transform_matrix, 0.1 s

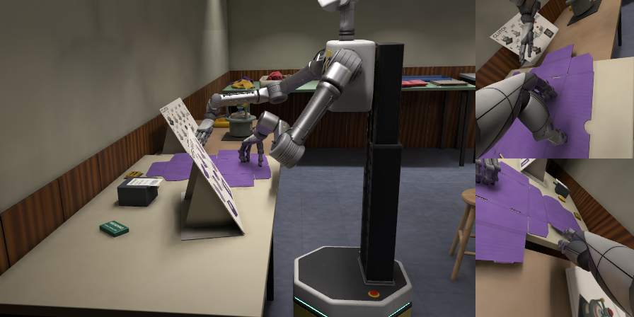R 722 -271 798, 1 5 -100, 37 93 5, 38, tips 30 105 101, 29 155 104, 5 162 114, -19 157 105. L 454 -16 798, 1 0 -100, -74 67 -1, 79, tips 11 -3 134, 25 -96 135, 6 -100 135, -11 -99 131. Base. Camera 264 1970 1385, 13 -95 -28, -99 -12 -3
right matrix: -0.929 0.369 0.008 0.722 0.369 0.928 0.055 -0.271 0.013 0.054 -0.998 0.798; gripper: 0.038; thumb: 0.030 0.105 0.101; index: 0.029 0.155 0.104; middle: 0.005 0.162 0.114; ring: -0.019 0.157 0.105
left matrix: -0.667 -0.745 0.012 0.454 -0.745 0.667 -0.001 -0.016 -0.007 -0.010 -1.000 0.798; gripper: 0.079; thumb: 0.011 -0.003 0.134; index: 0.025 -0.096 0.135; middle: 0.006 -0.100 0.135; ring: -0.011 -0.099 0.131
base: 0.000 0.000 0.000

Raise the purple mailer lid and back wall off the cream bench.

right matrix: -0.928 0.371 0.019 0.745 0.371 0.927 0.046 -0.266 0.000 0.050 -0.999 0.770; gripper: 0.037; index: 0.028 0.155 0.104; middle: 0.005 0.161 0.114
left matrix: -0.666 -0.746 0.012 0.452 -0.746 0.665 -0.008 -0.013 -0.002 -0.014 -1.000 0.786; gripper: 0.060; thumb: 0.012 -0.019 0.134; index: 0.025 -0.089 0.135; middle: 0.006 -0.094 0.135; ring: -0.011 -0.100 0.131
